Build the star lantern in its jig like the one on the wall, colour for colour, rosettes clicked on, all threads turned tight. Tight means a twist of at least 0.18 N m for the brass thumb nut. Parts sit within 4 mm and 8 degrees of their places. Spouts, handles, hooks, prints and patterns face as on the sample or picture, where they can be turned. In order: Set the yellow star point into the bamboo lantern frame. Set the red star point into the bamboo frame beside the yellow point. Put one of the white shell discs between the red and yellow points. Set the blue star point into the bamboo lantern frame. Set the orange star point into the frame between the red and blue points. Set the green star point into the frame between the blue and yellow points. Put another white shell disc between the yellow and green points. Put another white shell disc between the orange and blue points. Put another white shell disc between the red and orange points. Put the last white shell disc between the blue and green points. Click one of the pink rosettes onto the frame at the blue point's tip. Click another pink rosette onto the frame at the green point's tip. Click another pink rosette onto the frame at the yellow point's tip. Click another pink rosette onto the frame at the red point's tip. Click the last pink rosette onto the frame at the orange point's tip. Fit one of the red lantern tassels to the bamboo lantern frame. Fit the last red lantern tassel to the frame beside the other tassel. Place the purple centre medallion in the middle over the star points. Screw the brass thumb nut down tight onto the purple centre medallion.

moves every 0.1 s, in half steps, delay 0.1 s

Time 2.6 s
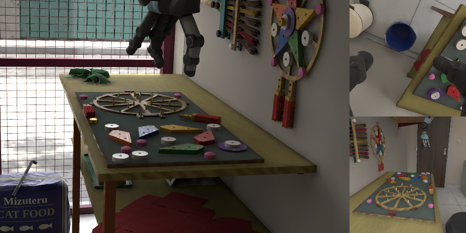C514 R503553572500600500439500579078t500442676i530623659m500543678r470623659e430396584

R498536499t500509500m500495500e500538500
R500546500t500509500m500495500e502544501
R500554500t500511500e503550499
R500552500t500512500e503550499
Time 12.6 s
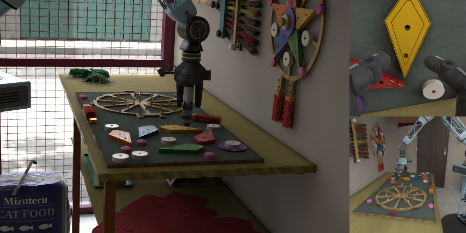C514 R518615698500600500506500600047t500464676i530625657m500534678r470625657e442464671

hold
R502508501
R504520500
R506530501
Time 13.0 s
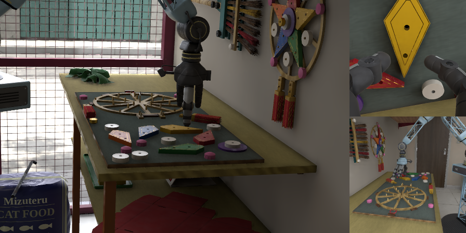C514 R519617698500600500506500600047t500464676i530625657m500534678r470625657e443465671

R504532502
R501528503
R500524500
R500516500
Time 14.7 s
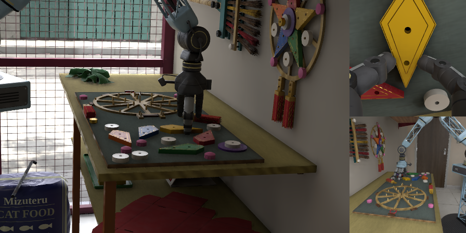C514 R519623698500600499506501600027t500472675i530618662m500523677r470619662e446468672

R499478502502500501500i500492506m500472488
R500456504i500492505r500492506
R496432529500494500500t500515495i500492505m500479492r500492505
R487424558500488500500t500509497i500492505m500487496r500492505
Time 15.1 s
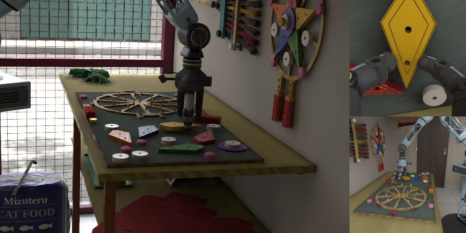C514 R519617699500600500506500600027t500473675i530608669m500523677r470611668e442464671

R481440588500482500500t500511497i500492505m500485495r500492505
R477468606500480500500t500513496i500492504m500481493r500492505
R478492615499478502500t500515495i500496502m500478491r500493504
R474498618499480502500t500517494i500498501m500475490r500496502
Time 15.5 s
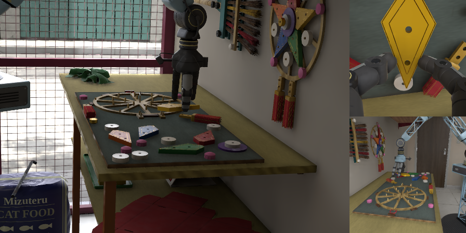C514 R515607717500600500493500600028t500473675i530599675m500524677r470602674e438462678

R474498618500480500500t500519493i500497501m500472488
R475498616501480498500t500514496m500480493r500498501
R475500616500478500500t500508498m500488496r500497501
R475500616502480501500i500497501
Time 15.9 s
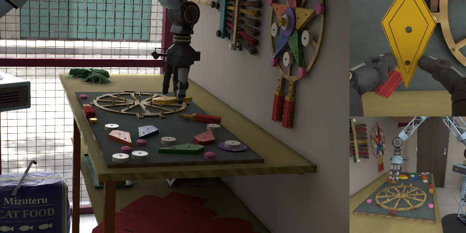C514 R510607741500600500479500598027t500473675i530595676m500524677r470598675e438464689

R474502618502480501500i500499500m500487496
R475500616500480500500r500498500
R474500618500478500500
R476500619503480499500
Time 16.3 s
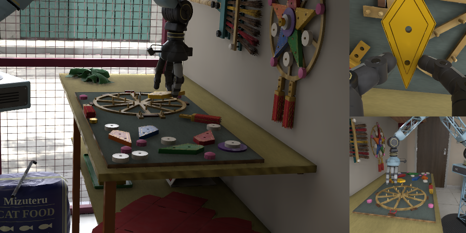C514 R505607765500600500465500594028t500472676i530594676m500524677r470594676e440470700

R476500614503480499500
R476502614501480498500
R477508608500480500500
R480514596500484500500
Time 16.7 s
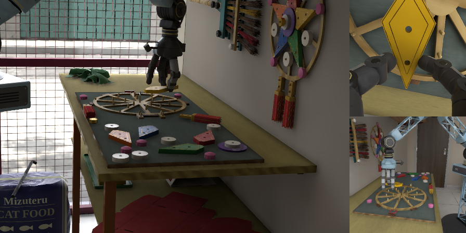C514 R500607788500600500452500588028t500472676i530594676m500524677r470594676e441477712

R487526562502490501500t500510497m500485495
R492536532t500509498m500487496
R498528508503498499500t500510497m500485495
Rt500509498m500487496
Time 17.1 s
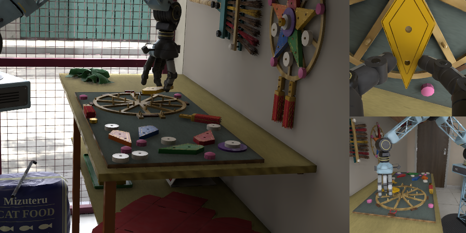C514 R497613800499600500446500584028t500472676i530594676m500524677r470594676e443483719

Rt500510497m500485495r500501500
R500498500500500500500t500509498m500487496
R500500500t500509497
hold
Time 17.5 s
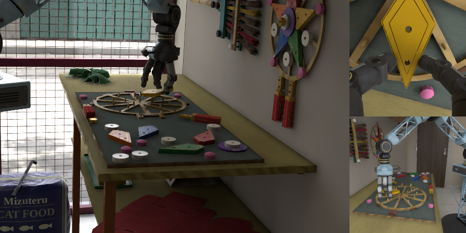C514 R497613800500600501446499584028t500472676i530594676m500524677r470595676e443482719

R502502496498502504500
R503506495496502509500
R505512494495502511500
R504514495496502509500
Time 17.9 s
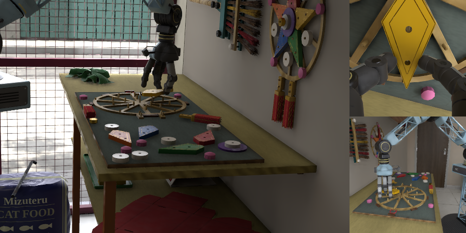C514 R497614799496600499447499585028t500473676i530594676m500524677r470595676e445485719

R501514498
R500516500
R498520499
R500524500
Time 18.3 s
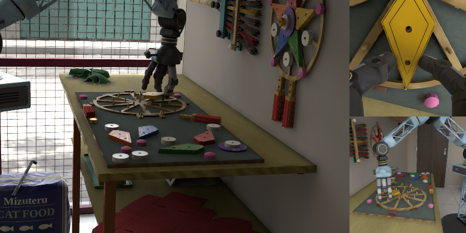C514 R498617799493600497447499585028t500473676i530594676m500524677r470595676e447488720

R500520500
R500510500
hold
hold
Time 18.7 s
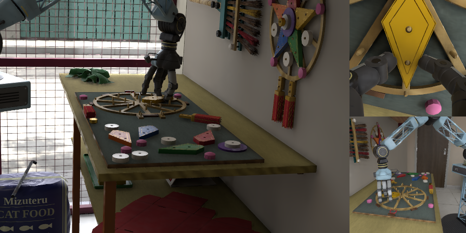C514 R498621799493600498447499585028t500473676i530594676m500524677r470595676e447489720

hold
Rt500504499m500493498
Rt500499500m500499500
Rm500501500
hold
Rt500499500m500501500
Rm500501500
Rt500495500i500502499m500505500r500502499
Rt500495500i500515492m500505500r500515492
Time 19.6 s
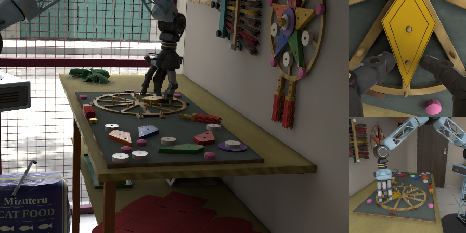C514 R498621799493600498447499585034t500470676i530594676m500527678r470595676e447489720

Ri500520489r500517491
R500500500i500517490r500516490
R500488500t500497500i500514490m500503500r500515489
R501468498i500511491m500503500r500513490
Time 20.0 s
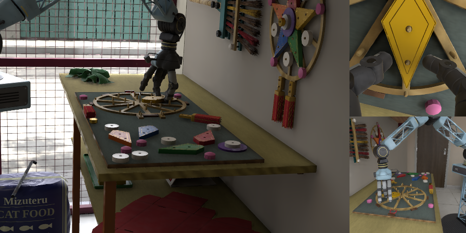C514 R498620799493600497447499585043t500466676i530614665m500532678r470614665e447489720

R507452479500498500500i500509493
R518450442502492501500r500505496
R528464410502486501500t500499500i500503498r500502498
R534480392503482499500i500502499
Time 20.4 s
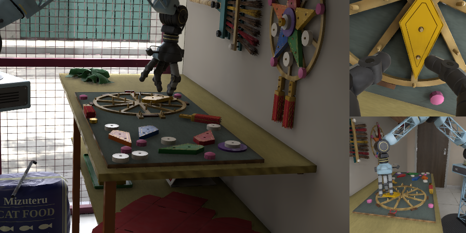C514 R501611789494600498443498582047t500464676i530624658m500534678r470623658e446482712

R533494390501478498500r500501499
R531500389501478498500
R533500390501478498500
R533500390502478501500
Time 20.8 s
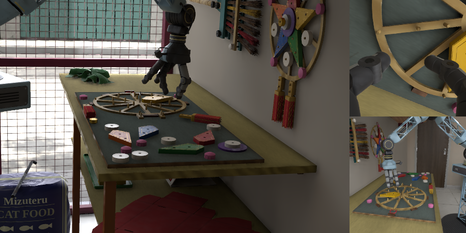C514 R508611767495600499431498572047t500463676i530625657m500534678r470624657e448475697

R536498389500478500500
R535500386501478498500
R533500390501478498500
R533500390501478498500
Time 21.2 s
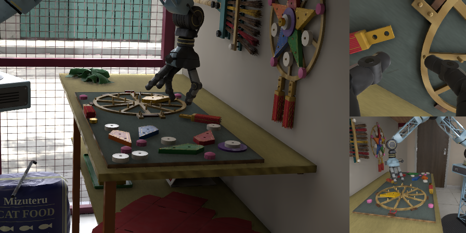C514 R515611744497600499420498560047t500463676i530625657m500534678r470624657e449472682

R535500391501478498500
R535500391501478498500
R533500390501480498500
R534500388501480498500
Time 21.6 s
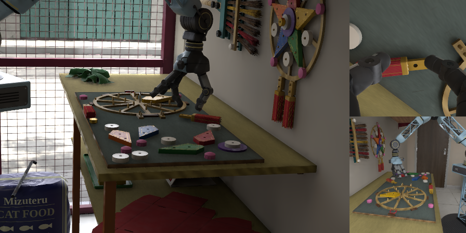C514 R522611722498600500412498547047t500463676i530625657m500534678r470624657e450470668

R534498388501478498500
R533500390501478498500
R532502392501480498500
R532506392499480497500
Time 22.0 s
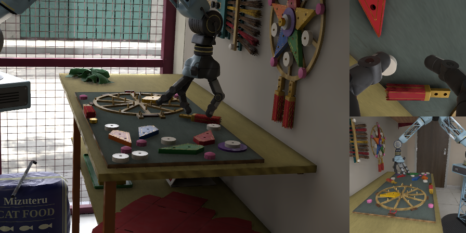C514 R529611699499600500406499533047t500463676i530625657m500534678r470624657e450471654

R529514408498484499500
R520524439500490500500e513520458
R510526469
R504514486
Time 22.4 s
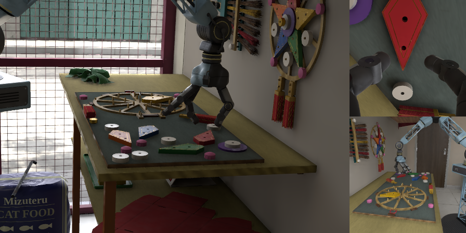C514 R533615685499600500403499525047t500463676i530625657m500534678r470624657e452474645

hold
hold
hold
R498512499
R498524499
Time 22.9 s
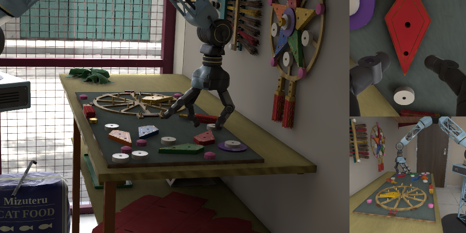C514 R533615685500600500403500525047t500463676i530625657m500534678r470624657e452474645

R498530499
R500528500
R500524500
R500520500
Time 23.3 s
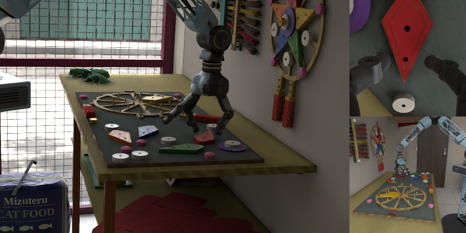C514 R533621684500600500403500525047t500463676i530625657m500534678r470624657e455477646

hold
hold
hold
Rt500501500m500499500
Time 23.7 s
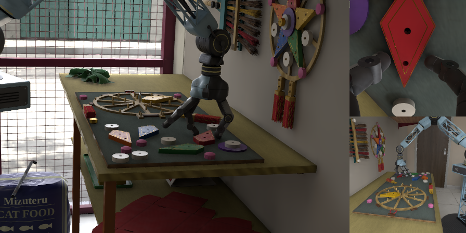C514 R533623684500600500403500525047t500463676i530625657m500534678r470624657e455477646

Rt500505500m500496500
hold
Rm500496500
Rt500505500m500496500
R497502501t500505499i500499500m500494499r500499501
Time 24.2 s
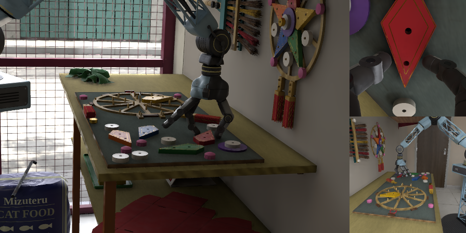C514 R534622684500600500403500525041t500465676i530625657m500530678r470624657e455477646

Rt500513497i500496503m500483495r500495504
Rt500521493i500493506m500472489r500493506
Rt500519494i500492506m500476491r500492506
Rt500520493i500492506m500475490r500492506
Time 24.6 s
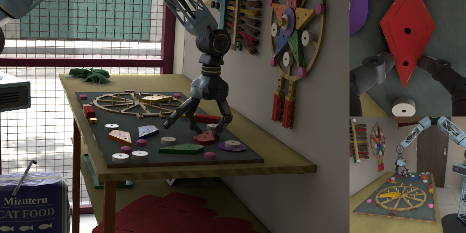C514 R533623684500600500403500525028t500470675i530620661m500522676r470620661e455478646

Rt500521493i500492506m500474489r500492506
Ri500492505r500492505
R500496500i500492505r500492505
R500478500i500492505r500492505
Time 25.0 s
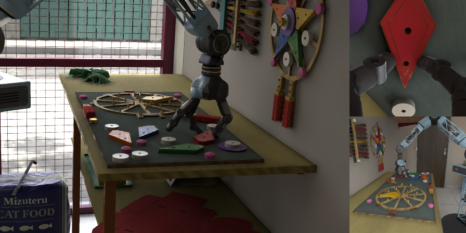C514 R533623684500600500403500525028t500471675i530610668m500522676r470610668e455478646

R498456504i500492505m500473489r500492505
R492426516500498500500t500514496i500492505m500480493r500492504
R485412533500494500500t500511497i500491504m500485495r500491504
R471420559500490500500t500513497m500481494r500492504
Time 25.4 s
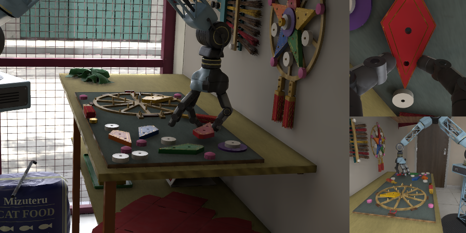C514 R532612686500600500403500524028t500471675i530601674m500523676r470600673e449471646

R458446582500490500500t500516495i500495502m500478492
R450474598499488502500t500518494m500475490
R448492604499488502500t500520493m500472488
R448500604500488500500
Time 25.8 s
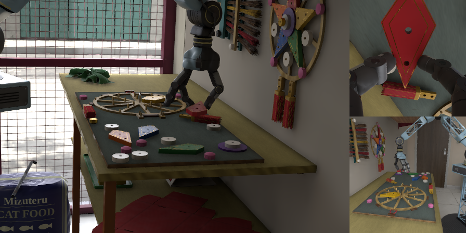C514 R524602703500600500401500517028t500472675i530595676m500523677r470594676e444466654

R448500604500488500500t500518494m500474490
R448498604500488500500t500512496i500498501m500482494r500499501
R446500603500488500500t500508498m500488497
R448500604502488501500i500499500m500487496
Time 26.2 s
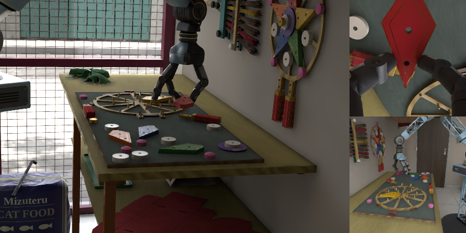C514 R513603724500600500400500509028t500472675i530594677m500523677r470594677e443464665

R448498604502488501500r500500499
R448498604500488500500i500501500r500501499
R446500603500488500500
R448500604500488500500
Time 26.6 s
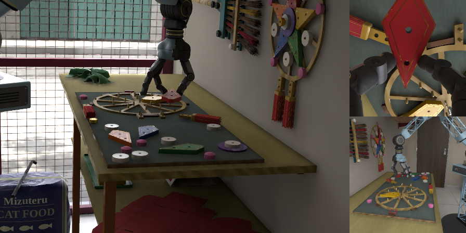C514 R502603745500600500400500500029t500471676i530594677m500524677r470593677e442465675

R449500602502488501500
R448500604502488501500
R446500603500488500500
R448500604500488500500
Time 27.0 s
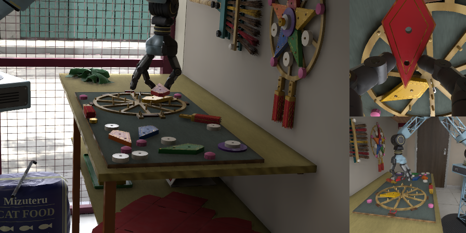C514 R491603766500600500400500492029t500471676i530594677m500524677r470594676e443467687

R448498604500488500500
R448500604502488501500
R448500604502488501500
R449504602500488500500
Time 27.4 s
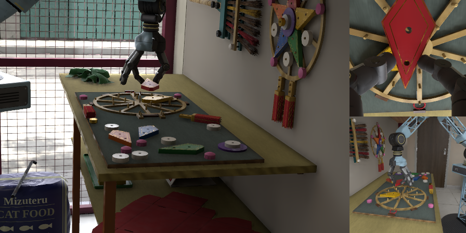C514 R481603787500600500401500483029t500471676i530594677m500524677r470594676e442472700

R450508598500488500500
R456522585501490498500
R465534566503492499500
R480546539t500510498i500501499m500485495
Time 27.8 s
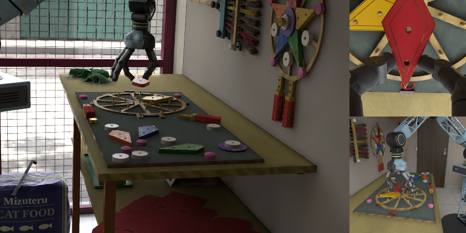C514 R471606806500600500403500476029t500471676i530594677m500524677r470594676e442478713

R492546516t500512496m500481493
R499530502500500500500t500514496m500478492
R500510500t500516495m500475490
Rt500514496i500499500m500479492
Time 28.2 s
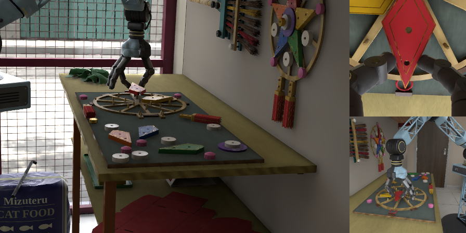C514 R469613810500600500403500475028t500472676i530595676m500523677r470594676e443482716

Rt500508498i500498501m500487496r500499500
Ri500499501
Rr500501500
Ri500501500r500501500
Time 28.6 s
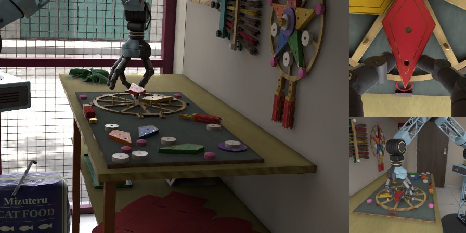C514 R469613810500600500403500474029t500471676i530594677m500523677r470594676e443482716

R501498498
hold
hold
hold
R500506500493500501500
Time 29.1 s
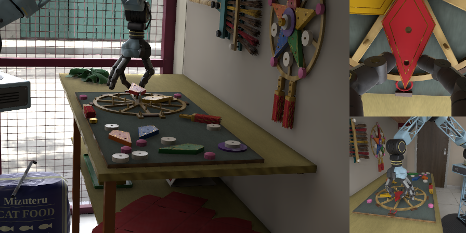C514 R469613809500600500403500474029t500471676i530594677m500523677r470594676e443481716

R502510501488500503500
R502514501488500503500
R501514498491500500500
R501514498
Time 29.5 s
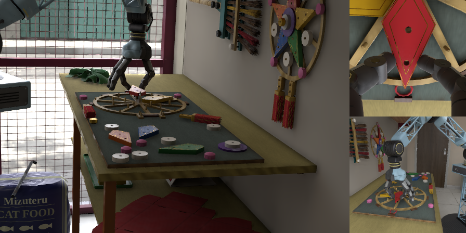C514 R470615809498600493403496475029t500471676i530594677m500523677r470594676e444485720

R500518500
R500522500
R498522499
R500516500
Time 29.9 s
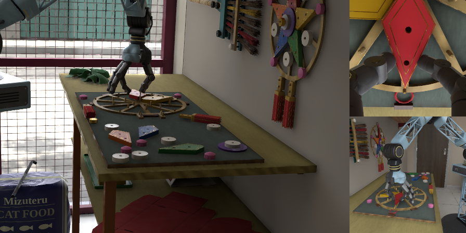C514 R470620809499600492403497475029t500471676i530594677m500523677r470594676e445487721

hold
R500500500
Rm500486495
hold
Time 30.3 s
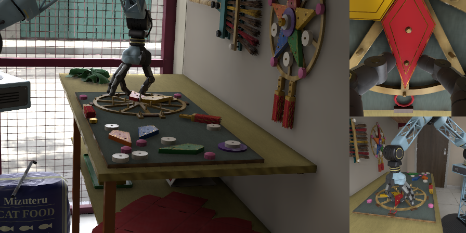C514 R470620809499600492403497475029t500471676i530594677m500523677r470594676e445488722

hold
hold
R500502500
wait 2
Rt500507498m500488496
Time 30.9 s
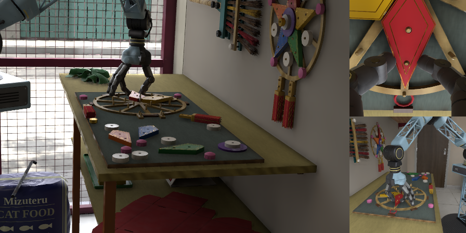C514 R470621809499600492403497475029t500471676i530594677m500523677r470594676e445488722

Rt500502499m500496499
Rt500499500m500501500
hold
Rt500499500m500501500
Rt500499500
Rt500497500m500503500
Rt500494500i500510495m500507500r500510495
Rt500496500i500517491m500506500r500517491
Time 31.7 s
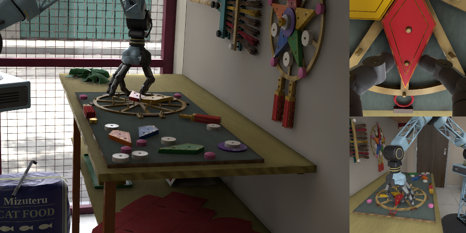C514 R470621809499600492403497475035t500468676i530595677m500527678r470594676e445488722

Rt500498500i500517490r500520488
R500496500i500516489m500502500r500516489
R501478498t500496500i500514490m500505500r500514489
R502456492t500493500i500512491m500507500r500510492
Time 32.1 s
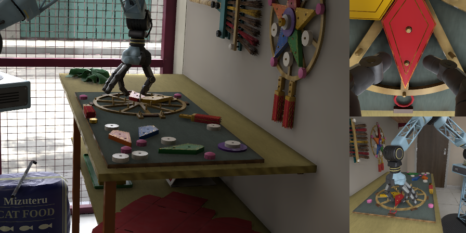C514 R470620809499600492403497475043t500465676i530614665m500532678r470615664e445487721

R510448459500510500500
R518456422501522498500i500503497r500504497e494448436
R524474401501532498500m500502500e493446429
R522488400501538498500i500501499
